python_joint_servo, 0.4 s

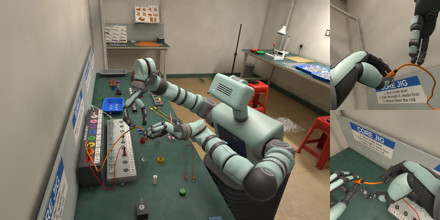R joints 133 51 -60 69 129 -104 107, 641 -37 343, -15 55 -82, 96 -11 -25, 30, tips 12 18 104, 20 61 105, 6 61 105. L joints 119 53 -70 119 43 -115 149, 637 33 322, 90 -23 -38, -44 -33 -84, 7, tips 13 -29 104, 20 -49 105, 5 -49 105. Torso joints 70. Base. Camera 923 608 747, -46 -77 -45, -87 50 5
right.servo_j([2.315, 0.892, -1.056, 1.199, 2.258, -1.821, 1.865])
right.gripper.move(0.030)
right.move_thumb(0.012, 0.018, 0.104)
right.move_index(0.020, 0.061, 0.105)
right.move_middle(0.006, 0.061, 0.105)
left.servo_j([2.073, 0.926, -1.213, 2.084, 0.748, -2.012, 2.603])
left.gripper.move(0.007)
left.move_thumb(0.013, -0.029, 0.104)
left.move_index(0.020, -0.049, 0.105)
left.move_middle(0.005, -0.049, 0.105)
torso.move(0.070)
base.move(0.000, 0.000, 0.000)

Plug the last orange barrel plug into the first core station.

right.servo_j([2.377, 0.862, -1.107, 1.189, 2.320, -1.842, 2.083])
right.move_thumb(0.013, 0.018, 0.104)
left.servo_j([2.060, 0.898, -1.198, 2.141, 0.805, -2.135, 2.660])
left.gripper.move(0.000)
left.move_thumb(0.015, -0.043, 0.099)
left.move_index(0.018, -0.041, 0.102)
left.move_middle(0.004, -0.043, 0.102)
